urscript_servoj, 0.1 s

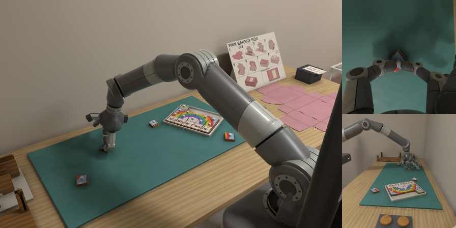R joints -8 57 6 64 -8 54 9, 798 191 34, 17 21 -96, 95 -29 11, 7, tips 0 -17 159, 30 125 157, 0 13 160, -30 121 160. Torso joints 769. Base. Camera -216 596 806, 70 -51 -51, -59 -81 0
servoj([-0.1317, 1.0003, 0.1123, 1.1206, -0.1436, 0.9488, 0.1488])
rq_move(243)
set_thumb([0.000, -0.017, 0.159])
set_index([0.030, 0.125, 0.157])
set_middle([0.000, 0.013, 0.160])
set_ring([-0.030, 0.121, 0.160])
set_torso([0.769])
set_base([0.000, 0.000, 0.0000])

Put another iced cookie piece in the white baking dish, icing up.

servoj([-0.1316, 1.0014, 0.1120, 1.1187, -0.1439, 0.9488, 0.1487])
rq_move(250)
set_thumb([0.000, -0.015, 0.157])
set_index([0.030, 0.124, 0.157])
set_middle([0.000, 0.009, 0.160])
set_ring([-0.030, 0.124, 0.157])
set_base([0.000, 0.000, -0.0001])
